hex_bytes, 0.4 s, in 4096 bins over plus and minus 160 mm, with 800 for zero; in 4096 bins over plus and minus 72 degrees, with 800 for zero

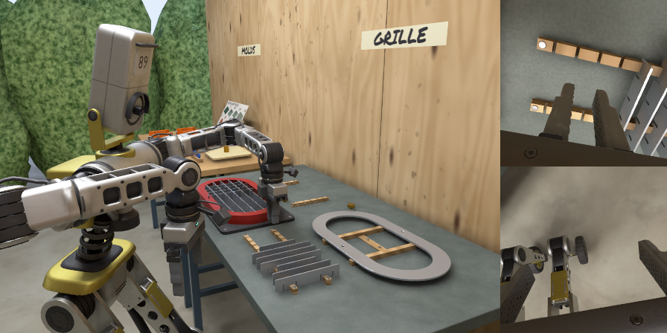R -139 413 703, 0 100 0, -18 0 -98, 110. L 54 484 1133, 0 100 0, 38 0 -93, 21. Base. Camera 569, -1 27 96, 100 4 0

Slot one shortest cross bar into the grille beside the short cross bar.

8008008008008008000007C3B398C0800800800CED800800800
